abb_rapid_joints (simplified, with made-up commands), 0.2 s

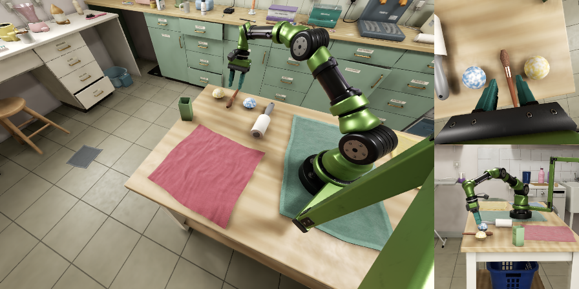R joints 12 59 2 47 -20 102 20, 549 -51 92, -12 26 -96, 90 44 1, 40. Camera 39 455 539, 48 -37 -80, -61 -79 0
MoveAbsJ [11.5,58.6,2.2,46.5,-20.0,102.2,19.5], v10, fine, tool0;
g_MoveTo 39.7;

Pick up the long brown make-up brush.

MoveAbsJ [11.0,60.0,2.0,44.2,-21.3,103.4,18.1], v50, fine, tool0;
